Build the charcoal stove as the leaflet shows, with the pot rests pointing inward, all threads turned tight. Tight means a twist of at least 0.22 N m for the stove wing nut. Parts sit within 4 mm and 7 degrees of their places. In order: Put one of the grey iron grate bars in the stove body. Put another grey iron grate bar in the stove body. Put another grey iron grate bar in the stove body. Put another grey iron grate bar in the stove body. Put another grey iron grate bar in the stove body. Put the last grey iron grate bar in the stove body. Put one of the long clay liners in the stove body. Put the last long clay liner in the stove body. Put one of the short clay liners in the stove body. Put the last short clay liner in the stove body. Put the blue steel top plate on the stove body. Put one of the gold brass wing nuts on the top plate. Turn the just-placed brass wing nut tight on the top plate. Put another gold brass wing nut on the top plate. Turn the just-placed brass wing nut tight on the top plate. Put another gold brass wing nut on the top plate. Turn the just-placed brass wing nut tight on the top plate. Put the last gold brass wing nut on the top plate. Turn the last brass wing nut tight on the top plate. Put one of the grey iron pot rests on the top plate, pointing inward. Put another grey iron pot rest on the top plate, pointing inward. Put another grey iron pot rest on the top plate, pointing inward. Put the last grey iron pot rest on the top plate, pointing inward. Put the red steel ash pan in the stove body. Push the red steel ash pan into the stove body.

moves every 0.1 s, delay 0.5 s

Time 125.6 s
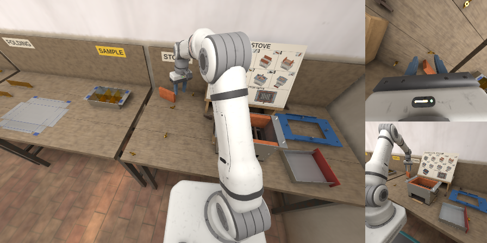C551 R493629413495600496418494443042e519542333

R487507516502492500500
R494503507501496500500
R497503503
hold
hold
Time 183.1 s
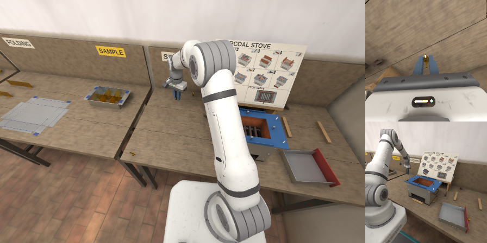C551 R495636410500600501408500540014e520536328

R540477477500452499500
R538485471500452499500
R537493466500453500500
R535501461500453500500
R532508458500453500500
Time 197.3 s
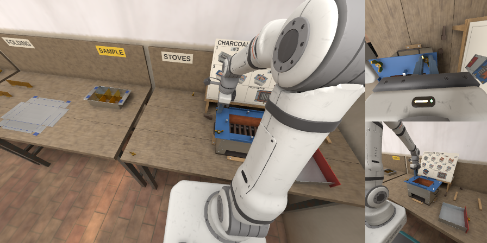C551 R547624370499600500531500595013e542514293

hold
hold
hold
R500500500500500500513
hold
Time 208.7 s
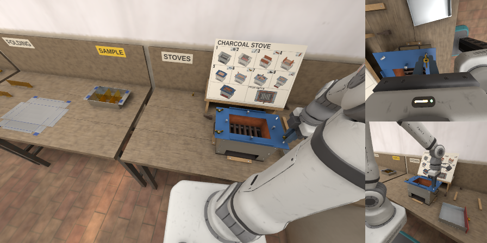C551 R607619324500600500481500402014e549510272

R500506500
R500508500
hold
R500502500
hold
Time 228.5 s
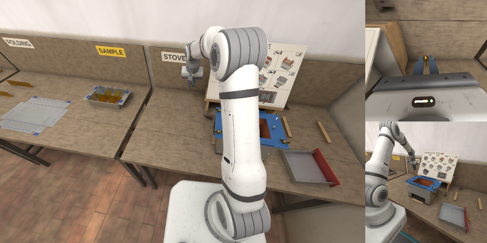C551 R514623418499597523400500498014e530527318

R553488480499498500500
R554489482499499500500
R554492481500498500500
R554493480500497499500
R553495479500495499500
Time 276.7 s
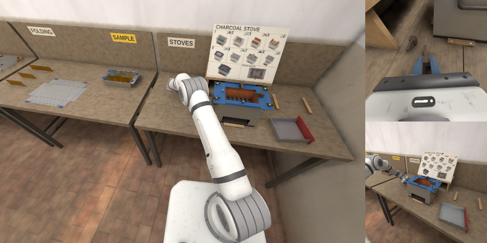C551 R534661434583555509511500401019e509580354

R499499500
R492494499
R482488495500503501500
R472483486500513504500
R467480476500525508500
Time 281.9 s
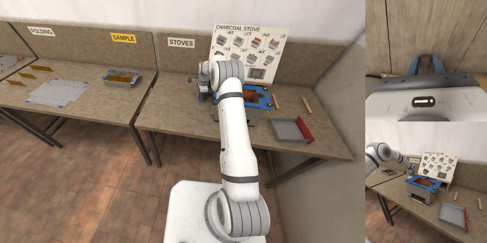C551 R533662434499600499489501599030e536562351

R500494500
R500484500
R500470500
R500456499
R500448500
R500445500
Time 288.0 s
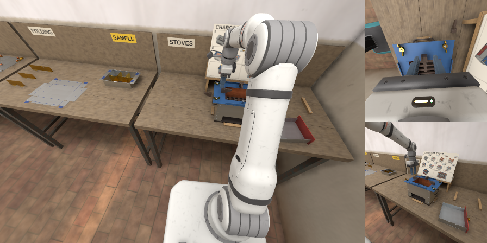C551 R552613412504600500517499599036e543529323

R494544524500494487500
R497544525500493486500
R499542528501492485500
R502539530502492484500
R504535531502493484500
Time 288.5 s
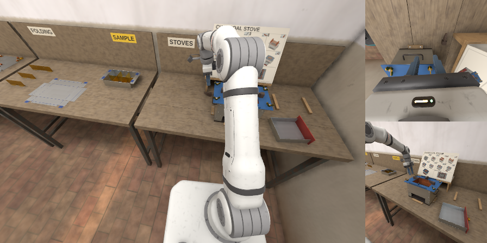C551 R539625426525597500508498600036e532543337

R505530528502494486500
R505522519501495491500
R506514509501497495500
R506507502
R504503500
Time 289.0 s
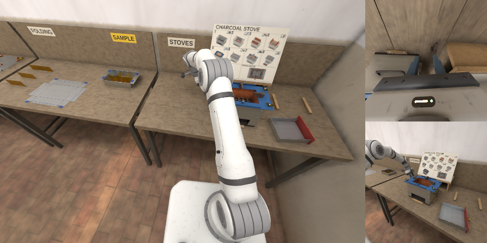C551 R539646441550587505495497600036e524565351

R502501500
hold
hold
R504506500
R508512500
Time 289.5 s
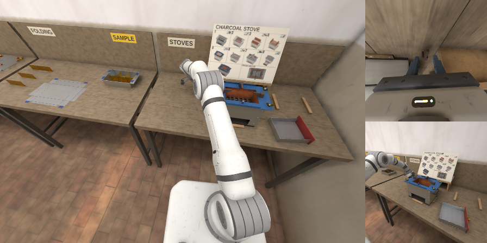C551 R541653446557582508490497599036e522574355

R511516500
R510515501500500501500
R508512501
R507508501
R504505500
R502503500
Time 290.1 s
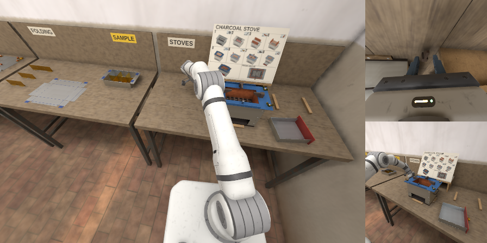C551 R543656446557582508490497599036e524575356

hold
hold
hold
R500500500500500500464
hold
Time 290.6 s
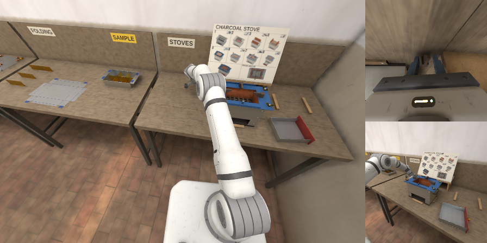C551 R547661447556582508490497599036e525577357

hold
hold
hold
hold
hold
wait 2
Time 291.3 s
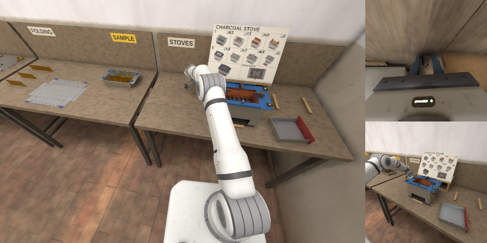C551 R547662447556582508490497599020e526577357

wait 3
R497497497
R490492492499501499500
R482489487498501499500
R475490482498501499500
R472494479498501500500
R470498479
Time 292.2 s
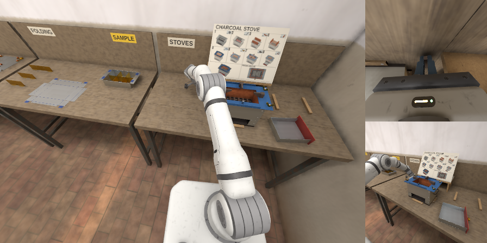C551 R547662446556582508490497599007e525577357

R474502483499501500500
R483504488
R491504493
R497504497
hold
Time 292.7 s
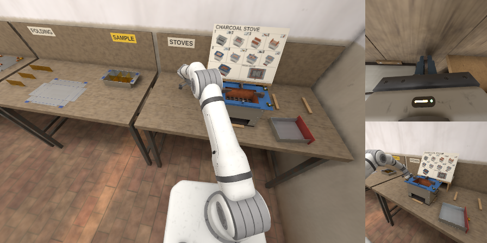C551 R536658439557582505491499600007e520571354

hold
hold
hold
R500501500
R500503500
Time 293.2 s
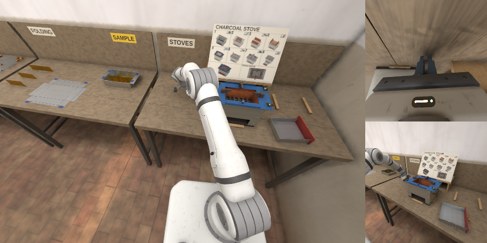C551 R529660434557582504492500600007e516570352

R500504500
R500504500
R500504500
R500499500
hold
hold
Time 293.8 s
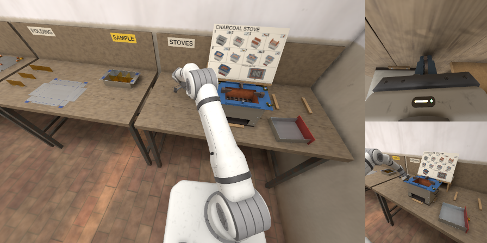C551 R529661434557582504492500600007e516570352

hold
hold
hold
R500500499500500500533
hold
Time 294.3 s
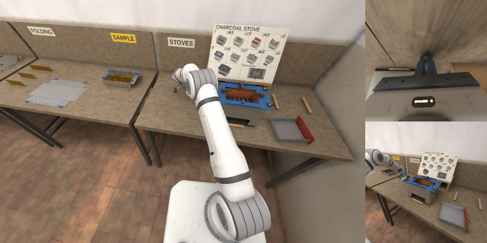C551 R529662434557582504492500600007e516571352

hold
hold
hold
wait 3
R500489500500499500496
R500477501500497501500
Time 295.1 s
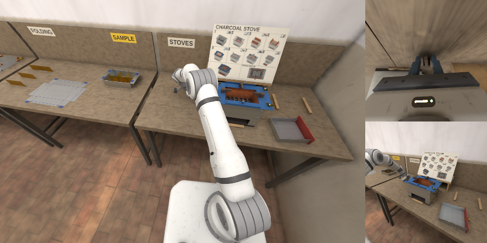C551 R529662434557582504492500600033e516570352

R499464503500487504500
R498458504498475507500
R496450505497466510500
R495447505495462511500
R495447505493461511500
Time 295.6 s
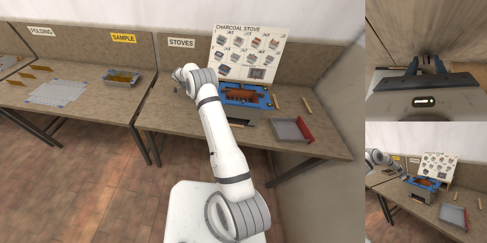C551 R529658434557582506490500600036e516568351

R495451504492461510500
R495461503491460508500
R496472501490460507500
R497484499489459505500
R499492498488459504500
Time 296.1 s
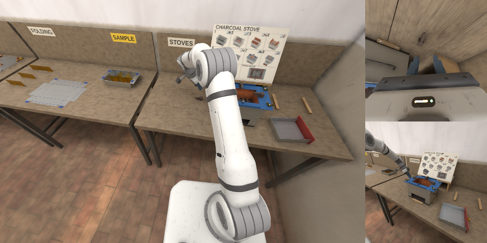C551 R527633437533591526438500578036e524545338

R500501496488460502500
R500508496488460500500
R501514495488460498500
R503517495488460497500
R504520496489460495500
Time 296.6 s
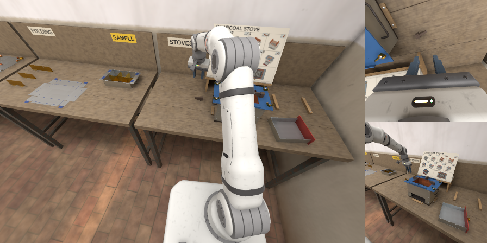C551 R525620437504598521402500519036e532540335

R504522497490460494500
R504526497491460492500
R505529497492460490500
R505531498493460489500
R504532500495460489500
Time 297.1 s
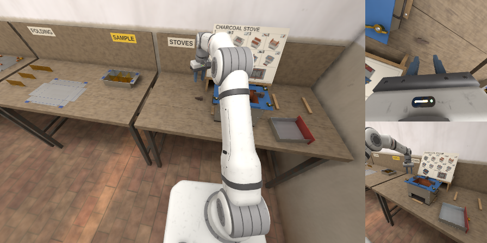C551 R527627435500600500413500450036e533551344

R505532501497462489500
R505529501498466490500
R503521501499475492500
R502514501500484495500
R501508500
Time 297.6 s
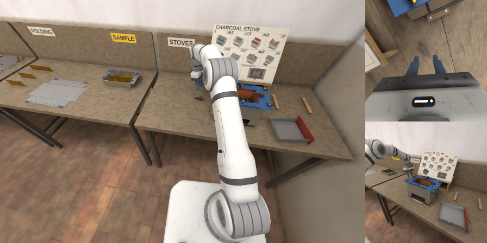C551 R529642434521598493468500405036e528560349

R501504500501497499500
hold
R500500500500500500500
hold
hold
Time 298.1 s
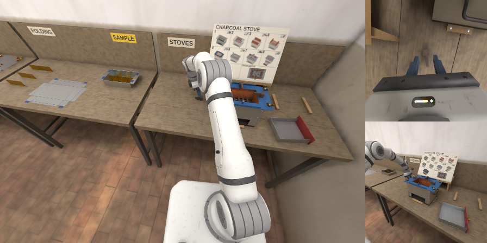C551 R530652435534594502507500400036e525561349

R503507499500501500500
R505514499
R507519500500501500500
R507518500
R506515500
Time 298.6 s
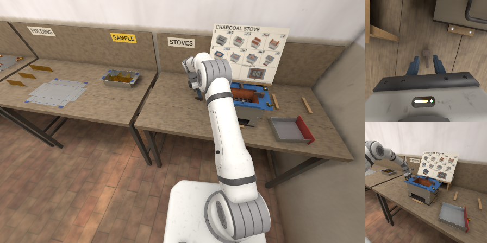C551 R531653435534594502508500400036e524561349

R505511500
R503507500
R502504499
hold
R500500500
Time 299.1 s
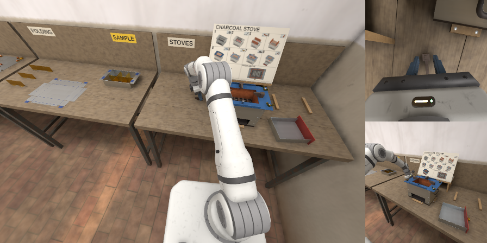C551 R533661435534594502507500400036e526564351

hold
hold
R500500500500500500464
hold
hold
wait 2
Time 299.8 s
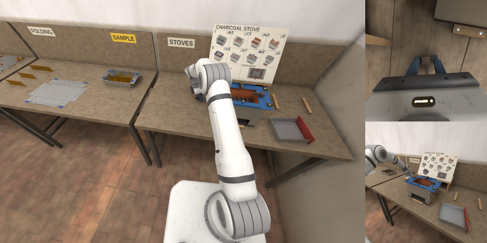C551 R534663435534594502507500400036e526565352

hold
R499498499
R496489499
R493478499
R489463498500501500500
R488454496500502500500
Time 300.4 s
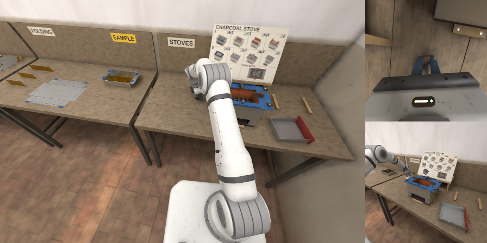C551 R534663435534594502507500400019e526565352

R491448491500506500500
R498448485500509500500
R507450480500513500500
R515453475500517500500
R521457471499520500500
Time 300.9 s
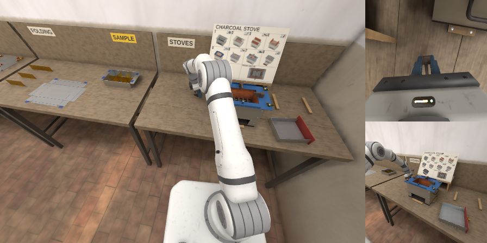C551 R531653434534594502506500400019e525561349

R525460469499522500500
R530464468499525500500
R533467468500528500500
R537472469500532499500
R540477470499537499500
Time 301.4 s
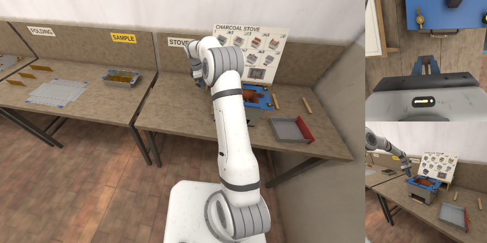C551 R535625423533594494480500402019e528544338

R543484472499541500500
R545490473500543500500
R544499471500544500500
R542507471499543500500
R538513473499541500500
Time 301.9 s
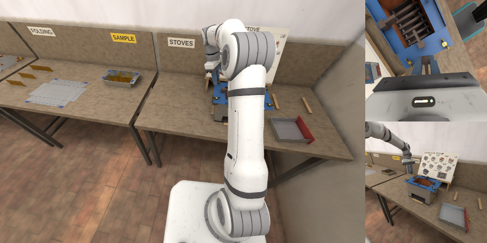C551 R552609407526594478433501426019e538534329

R533516476500536500500
R522514483500525500500
R513509490500514500500
R505506497500506499500
R502504499
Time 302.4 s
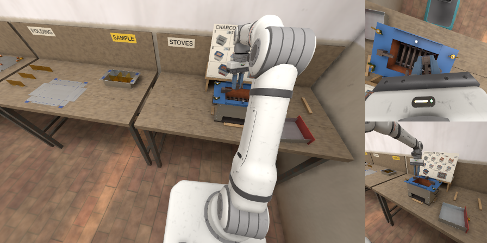C551 R574610392502594466400500493019e553531324

hold
R500500500500500500500
hold
hold
hold
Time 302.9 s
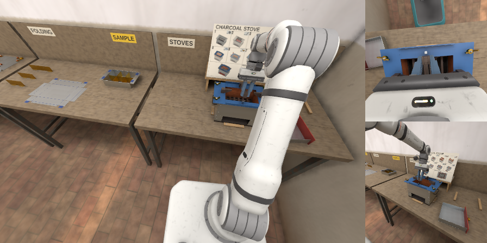C551 R581615387494594467402501519019e558531323

R498501491
R497502484501500500500
R497502487
R499503495
R500505501
R500505500
R500503499
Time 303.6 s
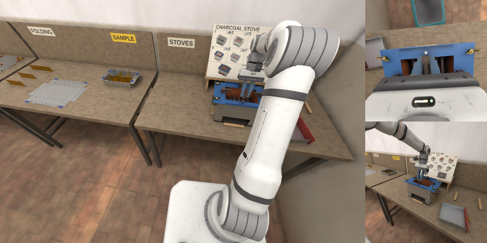C551 R580616386494594466402500519019e558530322

R500503500
hold
R500501500
hold
hold
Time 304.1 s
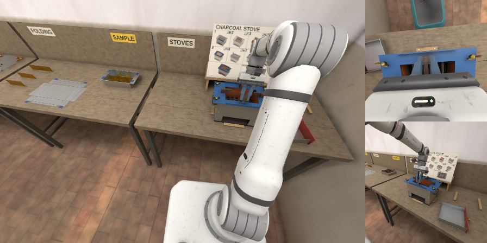C551 R580618383494594467402500519019e557529320

R500503500
R500506500
R500508500
R500506500
R500504500
R500502500
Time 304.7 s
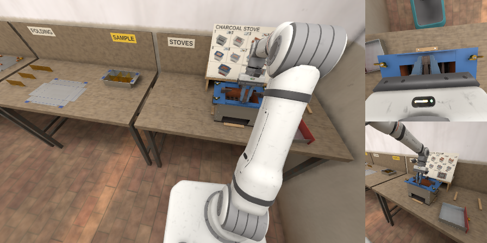C551 R580619383494594467402500519019e557529320

hold
hold
hold
R500500500500500500512
hold
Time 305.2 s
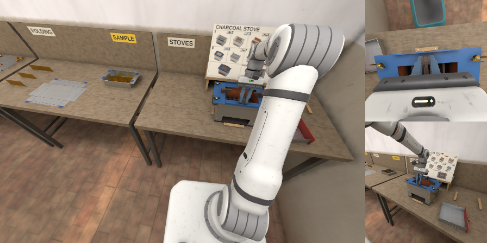C551 R580622383494594467402500519019e558530321

hold
hold
hold
hold
R500488500
R503477499501500500495
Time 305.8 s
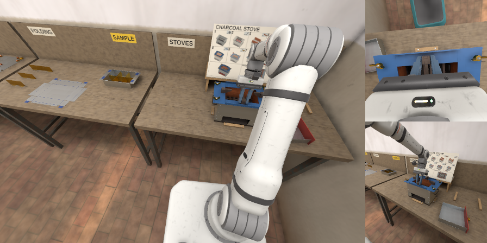C551 R580622383494594467402500519031e558530321

R516472498502499500500
R532475497502499500500
R546481497502499500500
R553488496503499500500
R557495495505498499500
R558500495506497499500
